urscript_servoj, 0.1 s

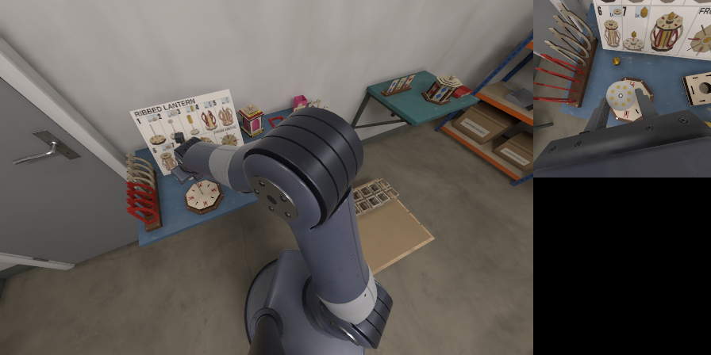R joints -71 37 81 0 29 0, 258 564 194, 18 51 -84, 94 -34 0, 48. Torso joints 503. Base. Camera 7 180 716, 52 19 -83, 35 -94 0
servoj([-1.2335, 0.6421, 1.4220, -0.0024, 0.5047, 0.0082])
rq_move(144)
set_torso([0.503])
set_base([0.000, 0.000, 0.0000])

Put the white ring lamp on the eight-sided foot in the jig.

servoj([-1.2342, 0.7001, 1.4554, -0.0039, 0.4122, 0.0101])
rq_move(166)
